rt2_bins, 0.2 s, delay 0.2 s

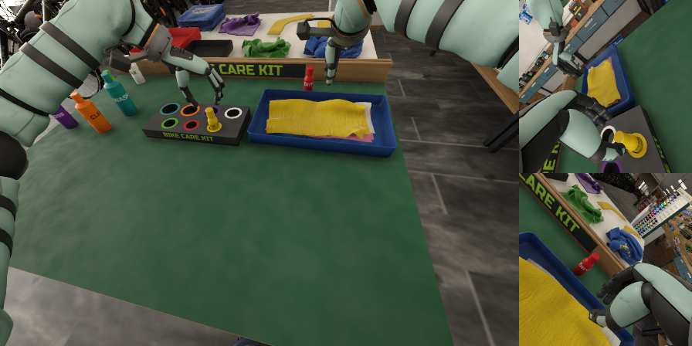R 762 -19 106, 0 0 -100, 100 0 0, 18, tips 13 24 104, 18 55 105, 3 55 105. L 637 249 109, 0 -1 -100, -36 93 -1, 36, tips 12 -15 105, 18 -64 105, 3 -64 105. Base. Camera 274 22 357, 58 20 -79, 21 -97 -8

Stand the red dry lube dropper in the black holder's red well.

0 128 128 128 128 128 128 199 128 128 128 128 128 128 128 128 128 123 133 139 128 128 152 125 128 129 128 128 128 128 128 127 128 128 128 128
